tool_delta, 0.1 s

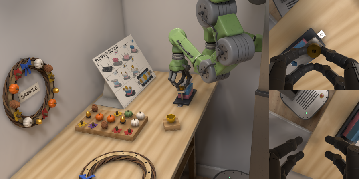R 335 713 1553, 0 100 0, -100 0 -10, 46, tips 18 -31 147, 18 31 147, -18 31 146, -18 -31 147. L 160 723 1473, 0 100 0, -91 0 -43, 23, tips 19 19 146, 18 -20 146, -18 -6 142, -18 6 142. Base. Camera 818, -4 44 90, 100 9 0

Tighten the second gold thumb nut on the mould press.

R500500500500500500501t500500500i500500500m500500500r500500500 L503491499501500561485t500485494i500524490m500508496r500492496 B500500500
